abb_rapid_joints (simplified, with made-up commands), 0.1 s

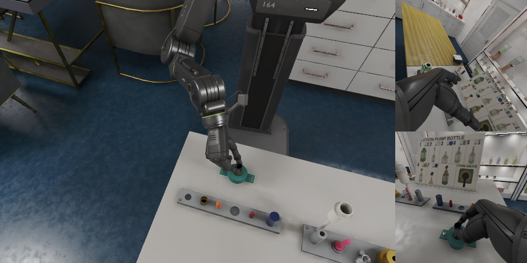R joints 20 23 -26 108 28 -62 58, 552 -81 47, 13 63 -77, 98 -19 0, 2, tips 12 29 104, 14 50 105, 5 38 53, -8 36 47, -18 35 43. L joints 145 61 -121 128 -119 69 -6, 534 215 407, 79 -53 -32, -42 -84 36, 81, tips 13 10 103, 18 -89 104, 3 -89 105, -11 -90 102, -24 -88 86. Torso joints 731. Base. Camera 882 -117 640, -57 -11 -81, -20 98 0
T_ROB_R: MoveAbsJ [19.8,23.4,-25.6,108.2,28.1,-61.8,58.3], v10, fine, tool0;
T_ROB_R: g_MoveTo 2.4;
T_ROB_R: Set_thumb [12.4,28.7,104.1];
T_ROB_R: Set_index [13.6,49.8,105.2];
T_ROB_R: Set_middle [5.4,37.6,53.2];
T_ROB_R: Set_ring [-8.1,36.0,47.4];
T_ROB_R: Set_little [-18.4,34.7,43.0];
T_ROB_L: MoveAbsJ [144.9,60.6,-120.8,128.1,-119.0,68.7,-6.2], v10, fine, tool0;
T_ROB_L: g_MoveTo 80.6;
T_ROB_L: Set_thumb [12.7,10.3,103.3];
T_ROB_L: Set_index [17.7,-89.0,104.3];
T_ROB_L: Set_middle [3.3,-89.5,105.3];
T_ROB_L: Set_ring [-10.5,-90.1,102.1];
T_ROB_L: Set_little [-23.6,-87.9,85.7];
Set_torso [730.9];
Set_base [0.0,0.0,0.0];

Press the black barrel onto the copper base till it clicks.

T_ROB_R: MoveAbsJ [19.3,23.2,-25.8,107.2,27.9,-60.6,57.8], v40, fine, tool0;
T_ROB_R: g_MoveTo 0.0;
T_ROB_R: Set_thumb [15.9,49.2,95.6];
T_ROB_R: Set_index [16.9,29.8,95.7];
T_ROB_R: Set_middle [5.3,37.6,53.4];
T_ROB_R: Set_ring [-8.2,35.7,47.7];
T_ROB_R: Set_little [-18.2,34.7,42.9];
T_ROB_L: MoveAbsJ [144.8,60.5,-120.9,128.0,-119.0,68.7,-6.2], v10, fine, tool0;
